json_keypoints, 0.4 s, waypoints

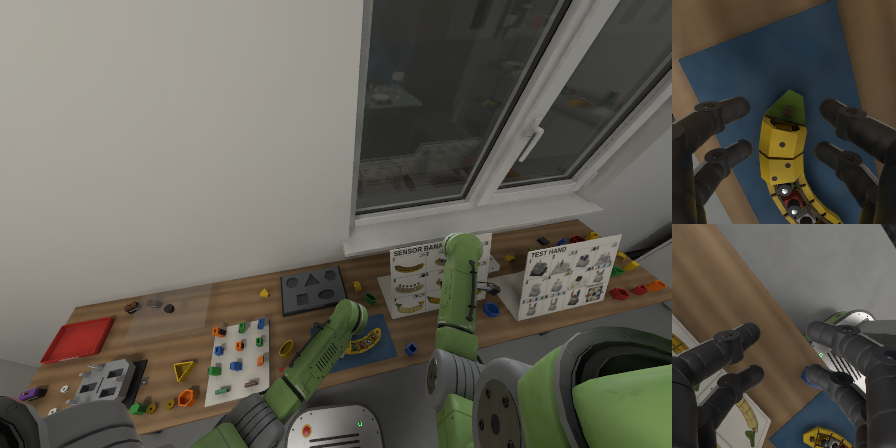R 348 -419 228, -34 -21 -92, -83 52 19, 32, tips 18 -24 147, 18 24 147, -18 25 146, -18 -24 147. L 355 -31 64, 5 15 -99, 97 -25 1, 49, tips 19 33 146, 18 -32 147, -18 -32 146, -18 33 146. Base. Camera 112 -10 923, 68 -7 -73, -10 -100 0
{"right": {"points": [388.3, -394.2, 337.9, 369.8, -433.1, 222.9, 326.0, -405.9, 232.7], "thumb": [18.4, -24.3, 146.6], "index": [18.4, 24.1, 147.0], "middle": [-18.4, 24.5, 146.4], "ring": [-18.4, -24.2, 147.0]}, "left": {"points": [348.6, -49.6, 182.2, 388.4, -40.0, 64.2, 321.5, -22.4, 63.3], "thumb": [18.6, 32.7, 146.4], "index": [18.4, -32.5, 146.6], "middle": [-18.4, -32.5, 146.4], "ring": [-18.4, 32.8, 146.5]}, "base": [0.0, 0.0, 0.000]}

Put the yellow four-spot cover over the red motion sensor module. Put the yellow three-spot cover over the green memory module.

{"right": {"points": [388.1, -394.1, 338.0, 369.6, -433.1, 223.0, 325.9, -405.9, 232.8], "middle": [-18.4, 24.4, 146.5], "ring": [-18.4, -23.9, 146.3]}, "left": {"points": [352.3, -61.1, 276.1, 396.4, -62.9, 159.9, 341.4, -29.3, 156.4], "thumb": [18.6, 30.8, 145.9], "index": [18.4, -29.0, 146.1], "middle": [-18.4, -29.5, 145.9], "ring": [-18.4, 29.8, 145.9]}, "base": [0.0, -0.1, 0.000]}
